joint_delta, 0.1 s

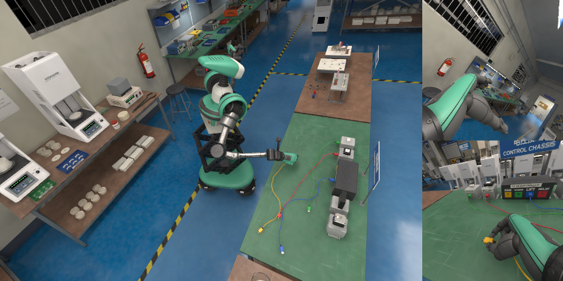R joints -37 29 52 117 82 -42 24, 370 -499 41, 49 51 -70, 72 -70 -1, 1, tips 14 36 123, 16 59 124, 6 44 63, -10 42 57, -22 41 52. L joints 38 24 20 141 -53 -85 83, 382 528 465, 70 71 -7, 64 -66 -39, 96, tips 15 12 123, 21 -106 124, 4 -106 125, -13 -107 122, -28 -104 102. Torso joints 151. Base. Camera -220 -1324 1170, 7 73 -68, 95 -26 -18

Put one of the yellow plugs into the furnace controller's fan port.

R524479496553297520752499t507537479i507463477m500501500r499501499l500500500 B500500500
